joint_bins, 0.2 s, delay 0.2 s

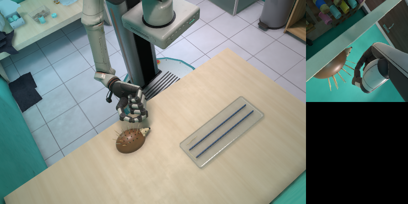R joints 86 52 118 67 110 50, 366 -502 95, 70 -69 18, 72 68 -16, 0, tips 24 58 154, 27 73 155, 9 62 99, -14 58 88, -31 57 79. Torso joints 520. Base. Camera 821 -728 954, -44 34 -83, 73 68 -11

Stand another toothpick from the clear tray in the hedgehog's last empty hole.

128 127 129 128 128 128 0 128 128 128 128 128 128 128 128 128 128 128 128 128 128 128 128 128 128 128
